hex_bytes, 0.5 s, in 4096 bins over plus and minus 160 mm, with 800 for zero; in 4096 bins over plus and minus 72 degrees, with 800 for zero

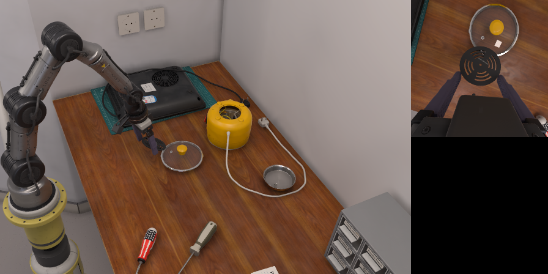R -157 1069 1094, 14 98 12, 66 0 -75, 74. Camera 1934, 2 69 73, 100 -3 0

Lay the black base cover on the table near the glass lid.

4166D59818008008001AC
